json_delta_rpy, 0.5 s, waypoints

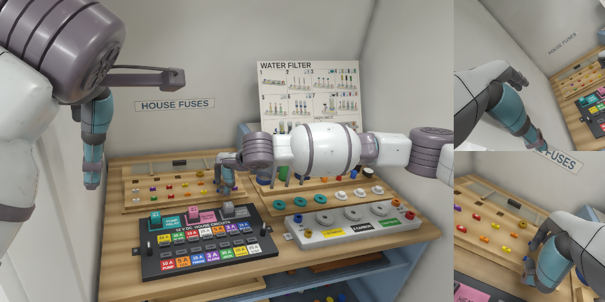R 824 3 38, 7 14 -99, 98 -17 5, 8, tips 24 38 133, 26 78 135, 9 54 93. L 575 360 410, 25 9 -96, -97 9 -24, 119, tips 22 14 152, 30 -130 154, 6 -130 154. Base. Camera 132 362 650, 75 -41 -52, -44 -90 7

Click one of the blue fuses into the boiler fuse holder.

{"right": {"position": {"x": 0.0, "y": 0.0, "z": -10.0}, "rotation": {"roll": -0.4, "pitch": 0.2, "yaw": -0.1}, "grip": 0.00, "thumb": {"thumb_x": 0.0, "thumb_y": 7.1, "thumb_z": 0.0}, "index": {"index_x": 1.3, "index_y": -9.3, "index_z": 0.1}, "middle": {"middle_x": 0.0, "middle_y": -0.2, "middle_z": 0.0}}, "left": {"position": {"x": -0.4, "y": 0.1, "z": 0.8}}, "base": {"forward": -1.0, "left": -0.3, "turn_left": 0.0}}
